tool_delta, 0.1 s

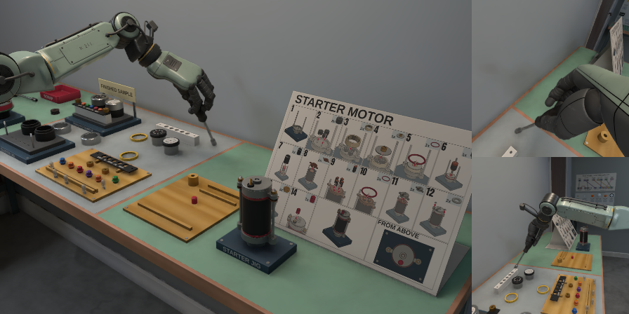R -113 417 1247, 18 89 41, 91 0 -41, 21, tips 21 48 148, 27 88 150, 4 89 149, -16 62 144. Base. Camera 580, 0 42 91, 100 1 0

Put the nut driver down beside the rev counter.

R480497505500497500497t498502499i500500500m500498499r500498499 B500500500
